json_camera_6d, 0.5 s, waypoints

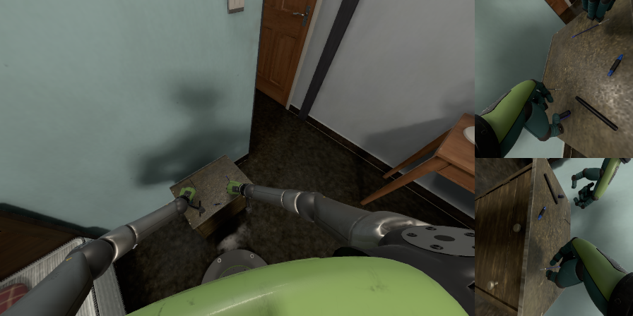R -21 188 990, 4 3 100, -100 0 4, 3, tips 15 34 124, 16 60 125, 6 43 75, -10 40 66, -22 39 60. L -270 240 927, -24 53 82, -20 80 -57, 15, tips 18 -26 106, 17 -68 108, 7 -44 75, -10 -40 66, -21 -39 59. Camera 949, 0 -59 -81
{"right": {"position": [-0.021, 0.188, 0.990], "rotation": [-0.004, 0.999, -0.032, -0.999, -0.003, 0.038], "gripper": 0.003, "thumb": [0.015, 0.034, 0.124], "index": [0.016, 0.060, 0.125], "middle": [0.006, 0.043, 0.075], "ring": [-0.010, 0.040, 0.066], "little": [-0.022, 0.039, 0.060]}, "left": {"position": [-0.270, 0.240, 0.927], "rotation": [0.952, 0.295, 0.086, -0.196, 0.798, -0.570], "gripper": 0.015, "thumb": [0.018, -0.026, 0.106], "index": [0.017, -0.068, 0.108], "middle": [0.007, -0.044, 0.075], "ring": [-0.010, -0.040, 0.066], "little": [-0.021, -0.039, 0.059]}}

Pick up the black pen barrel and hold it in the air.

{"right": {"position": [-0.021, 0.188, 0.990], "rotation": [-0.004, 0.999, -0.033, -0.999, -0.003, 0.038], "gripper": 0.003, "thumb": [0.015, 0.033, 0.125], "index": [0.016, 0.060, 0.125], "middle": [0.006, 0.043, 0.075], "ring": [-0.010, 0.040, 0.066], "little": [-0.021, 0.039, 0.060]}, "left": {"position": [-0.284, 0.250, 0.944], "rotation": [0.940, 0.330, 0.082, -0.227, 0.789, -0.570], "gripper": 0.015, "thumb": [0.017, -0.026, 0.106], "index": [0.017, -0.067, 0.108], "middle": [0.007, -0.044, 0.075], "ring": [-0.010, -0.040, 0.066], "little": [-0.021, -0.039, 0.059]}}
